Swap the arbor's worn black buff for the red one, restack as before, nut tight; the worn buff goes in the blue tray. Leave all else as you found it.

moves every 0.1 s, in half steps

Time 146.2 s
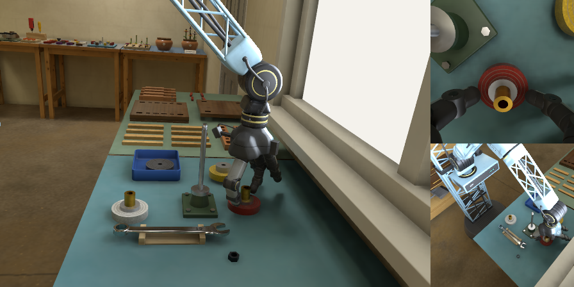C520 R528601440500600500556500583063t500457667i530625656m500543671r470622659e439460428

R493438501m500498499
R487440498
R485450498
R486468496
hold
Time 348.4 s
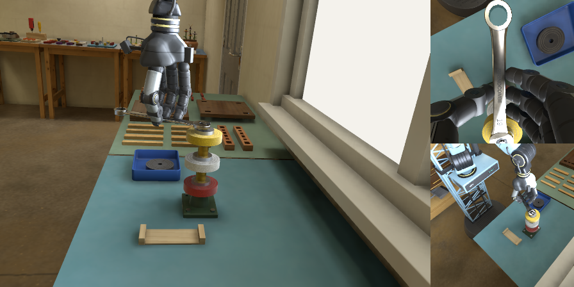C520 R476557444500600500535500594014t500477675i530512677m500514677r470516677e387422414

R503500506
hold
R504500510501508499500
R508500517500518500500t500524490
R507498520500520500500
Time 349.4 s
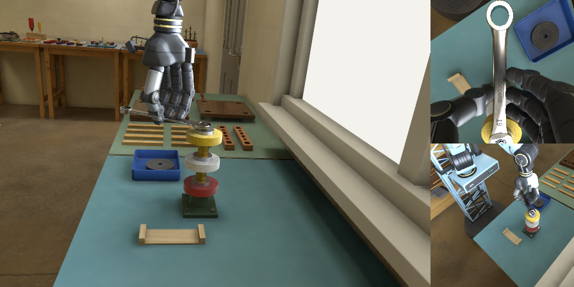C520 R477557447500600500544500590014t500477675i530513677m500514677r470516677e388422416

R506498513500512500500
R512498519500520500500
R510498518501518499500
hold
hold
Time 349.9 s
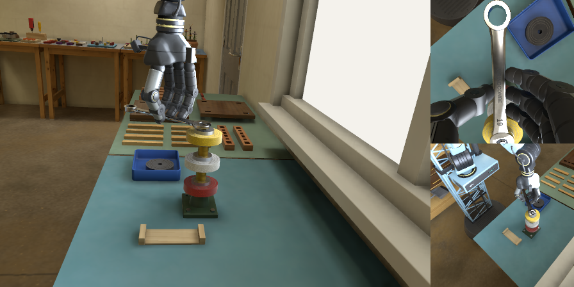C520 R478557448500600500553500585014t500476675i530512677m500514677r470516677e389423417

hold
R509500513500510500500
R512498519500518500500
R510500518500516500500
hold
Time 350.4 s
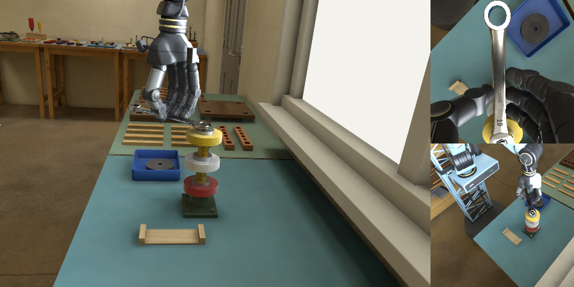C520 R480557450499600500560500580014t500476675i530512677m500514677r470516677e390423417

R505498506
hold
hold
R509498510501512499500
R513498518501520499500
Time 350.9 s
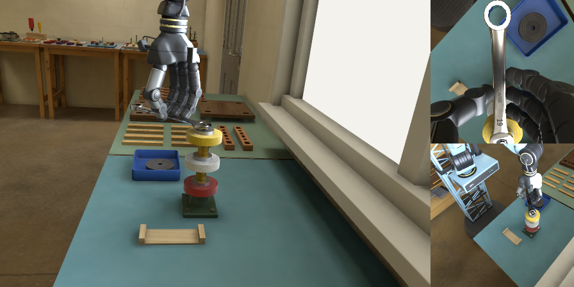C520 R480557451499600500563500577014t500476675i530512677m500514677r470516677e391423418

R513498518
R511500512499508499500i500496498m500492497r500489496
hold
hold
R504498504
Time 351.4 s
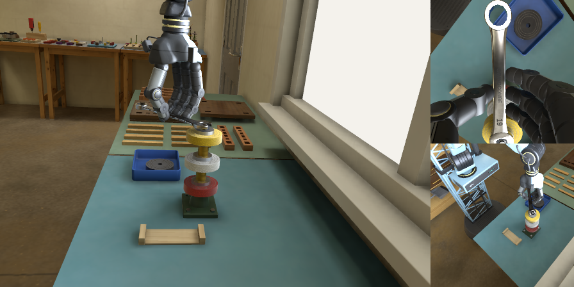C520 R481557452500600500567500574014t500476675i530512677m500514677r470516677e392424419

R507498507501506499500
R512498513501516499500
R515500516501518499500
R512500513500512500500
hold
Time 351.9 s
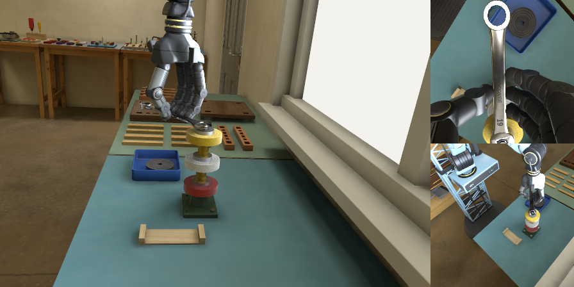C520 R482557454500600500573501568014t500476675i530512677m500514677r470516677e393424420

hold
R505498506501502499500
R507498505501504499500
R511498509501510499500
R515498514500516500500t500525489i500496499
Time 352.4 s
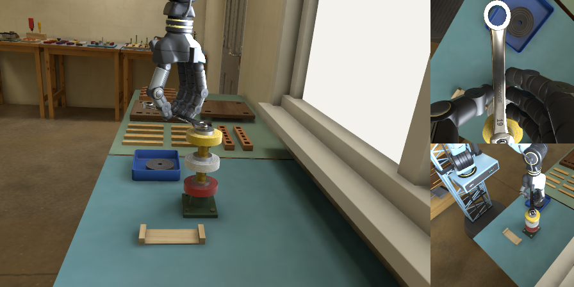C520 R483557454500600500575500566014t500476675i530512677m500514677r470516677e393425420

R515498514500514500500
hold
hold
hold
hold
